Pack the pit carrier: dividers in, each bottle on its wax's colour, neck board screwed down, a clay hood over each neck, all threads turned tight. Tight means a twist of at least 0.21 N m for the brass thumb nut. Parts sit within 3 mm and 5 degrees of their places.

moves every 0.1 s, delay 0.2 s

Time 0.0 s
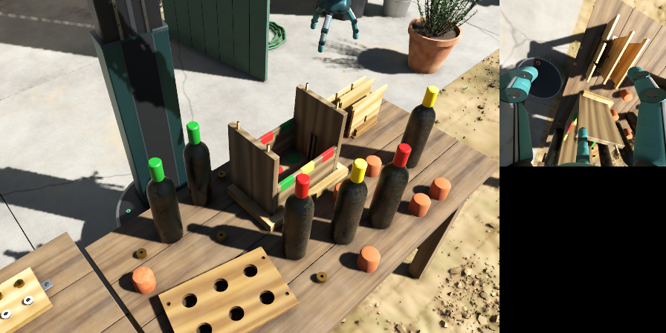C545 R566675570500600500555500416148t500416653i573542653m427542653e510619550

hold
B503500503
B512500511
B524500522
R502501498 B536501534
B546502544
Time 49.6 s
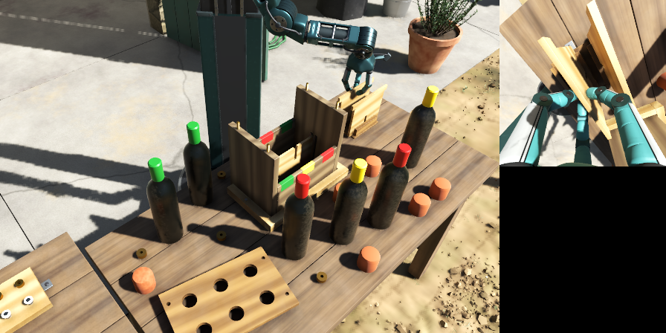C545 R594723564500600500468500405011t500487653i514508653m489506654e525655563

Rt500512495i486492492m514492491
Rt500521489i475485483m524486481
Rt500523486i468482476m530483473
R500498500m528484475
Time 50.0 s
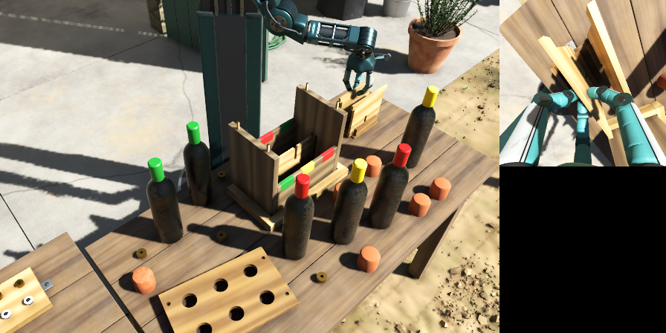C545 R594723564500600500468500405005t500491650i514508652m494504652e525655563

R500492500
R500484500
R500476500
R500471500
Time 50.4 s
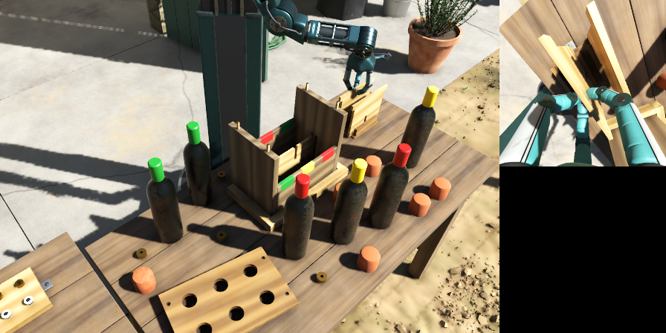C545 R594721564500600500468500405002t500493649i513508652m495503651e525655563

R500475500
R500482500
R499491500
hold
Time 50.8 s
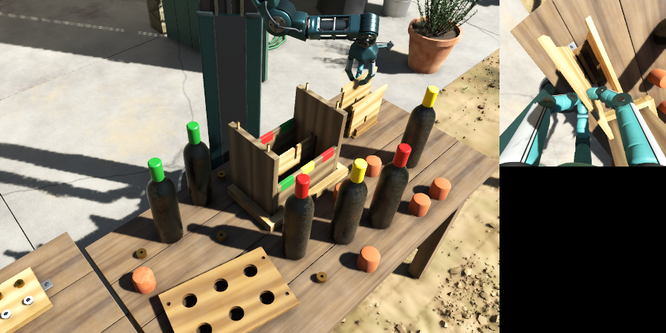C545 R594711564500600500468500405002t500493649i513508652m495503651e524656563

R500500500
hold
R500498500
R500489499
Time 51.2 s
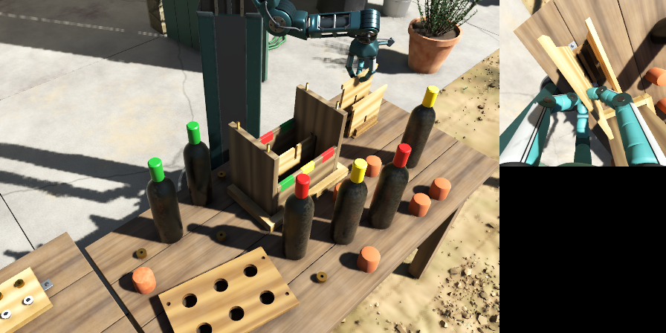C545 R594709564500600500468500405002t500493649i513508652m495503651e525656563

R499479498500501500500
R499469495499502500500
R498465492499504501500
R498463487500506502500
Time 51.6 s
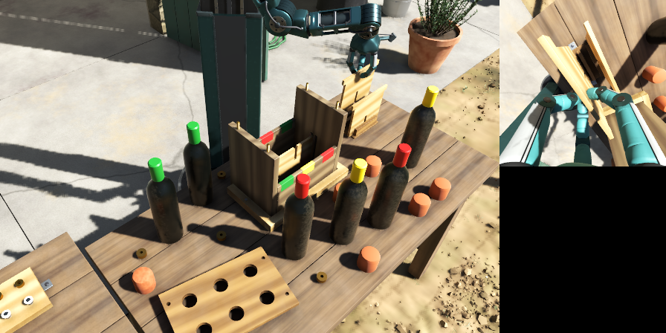C545 R594702563500600500467500406002t500494649i513508652m495503651e525655563

R497464482500508502500
R497465476500511503500
R498466472500513503500
R498468467501515503500
